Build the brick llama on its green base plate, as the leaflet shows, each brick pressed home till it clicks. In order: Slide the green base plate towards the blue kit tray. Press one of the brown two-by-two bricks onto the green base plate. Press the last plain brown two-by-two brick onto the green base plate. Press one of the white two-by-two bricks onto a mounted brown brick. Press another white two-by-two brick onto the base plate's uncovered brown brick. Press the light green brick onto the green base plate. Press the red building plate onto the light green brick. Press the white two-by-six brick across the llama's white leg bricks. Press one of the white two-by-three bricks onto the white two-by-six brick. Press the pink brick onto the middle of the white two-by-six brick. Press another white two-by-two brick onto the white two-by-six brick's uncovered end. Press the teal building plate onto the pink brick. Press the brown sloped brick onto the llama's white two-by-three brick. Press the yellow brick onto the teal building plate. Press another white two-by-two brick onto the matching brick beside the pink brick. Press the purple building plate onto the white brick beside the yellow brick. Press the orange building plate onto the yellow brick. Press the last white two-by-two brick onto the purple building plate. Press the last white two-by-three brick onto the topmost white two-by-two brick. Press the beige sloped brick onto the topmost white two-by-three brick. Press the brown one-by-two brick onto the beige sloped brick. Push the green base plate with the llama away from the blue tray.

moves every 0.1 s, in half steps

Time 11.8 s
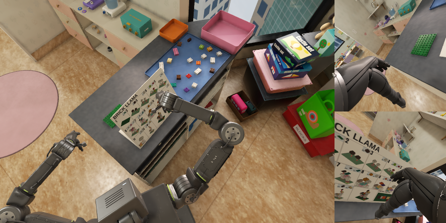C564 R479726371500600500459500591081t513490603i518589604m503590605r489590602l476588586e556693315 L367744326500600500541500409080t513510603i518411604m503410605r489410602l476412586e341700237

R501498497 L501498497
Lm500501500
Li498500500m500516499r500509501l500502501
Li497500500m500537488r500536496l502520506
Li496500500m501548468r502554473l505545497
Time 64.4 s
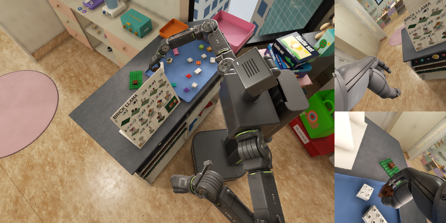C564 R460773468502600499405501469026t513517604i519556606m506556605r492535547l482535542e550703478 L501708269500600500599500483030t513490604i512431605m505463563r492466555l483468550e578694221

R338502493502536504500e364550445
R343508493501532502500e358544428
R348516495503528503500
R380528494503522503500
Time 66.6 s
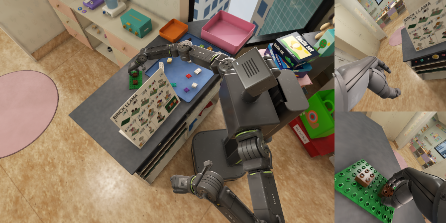C564 R424783467500600500400500494026t513517604i519556606m506556605r492536547l482535542e516718456 L501708269500600500599500483030t513490604i512431605m505463563r492466555l483468550e578694221

R503496497501494502500
R503498497
R504500498
R503504501
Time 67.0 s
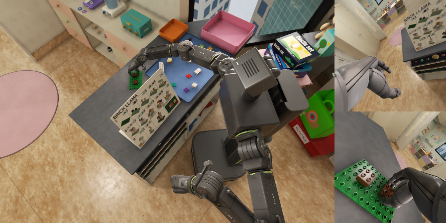C564 R424783467500600500400500491026t514517604i519556606m506556605r492536547l482535542e517718457 L501708269500600500599500483030t513490604i512431605m505463563r492466555l483468550e578694221

R502508499
R502512499499500498500
R502516499
R502518499
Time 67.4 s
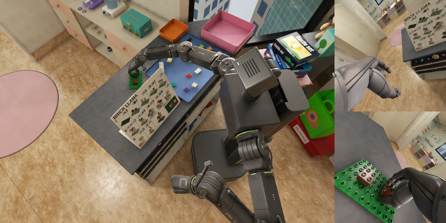C564 R424784466500600500400500491026t513517604i519556606m506556605r492536547l482535542e516719456 L502708269500600500599500483030t513490604i512431605m505463563r492466555l483468550e578694221

R503518501
hold
hold
hold
R502506499t501517497i500492498m499492498
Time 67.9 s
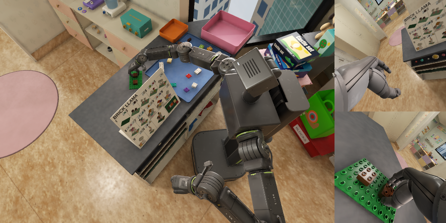C564 R424785467500600500400500491026t513517604i519556605m506555605r492536547l482535542e516720455 L502708269500600500599500483030t513490604i512431605m505463563r492466555l483468550e578694221

R502498499t500506499i500497499m500497499
Rt500499500i500501500m500501500
R504496500t500499500i499502500
R506480499t500499500i500502500m500502500
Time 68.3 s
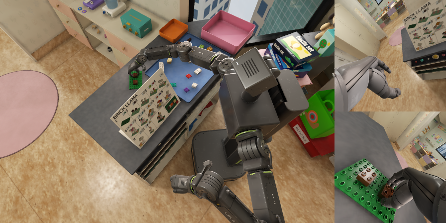C564 R424784466501600500400500491030t512514604i519557605m506557605r492536547l482535542e516719456 L501708269500600500599500483030t513490604i512431605m505463563r492466555l483468550e578694221

R516460497501498502500t500498500i500503500m500503500
R553444493501490502500t500495500i500507500m500507500r500499501l500500501
R601442487500480500500t500494500i500509500m500510500
R644454480499468498500t500497500m500508500r500498505l500499503
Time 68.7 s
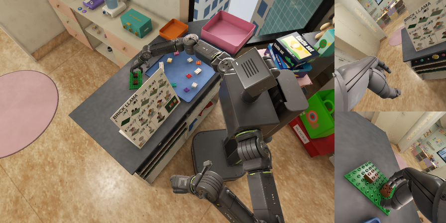C564 R433776465500600501401500485043t512510605i519565605m506565605r492535548l481535543e525714465 L501708269500600500599500483030t513490604i512431605m505463563r492466555l483468550e578695221

R666466477497458499500t501500500r500499504l501498505
R669476474497454499500t500501500
R661482475497456499500t500501500r500500502l500500502
R630486479498468496500l500500501
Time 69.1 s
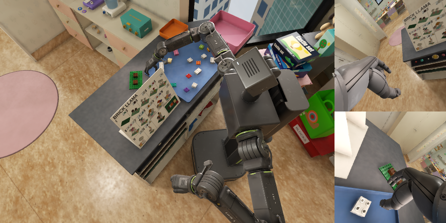C564 R460772461499600501408499461045t513510604i520567605m506568605r492534552l482533548e549704477 L502707269500600500599500483030t513490604i512431605m505463563r492466555l483468550e578694221

R594490486498478496500r500500502l500500501
R554494490
R526498495r500500502l500500501
R510498498497498499500l500500501
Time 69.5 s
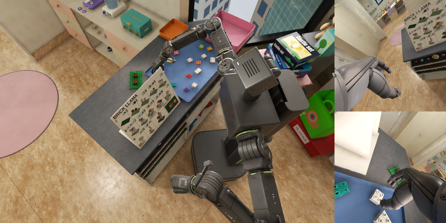C564 R470771460500600500411500455044t513511604i520567605m506568605r492534554l482533549e557699479 L501708269500600500599500483030t513490604i512431605m505463563r492466555l483468550e578694221

hold
Rr500500501l500500501
hold
hold
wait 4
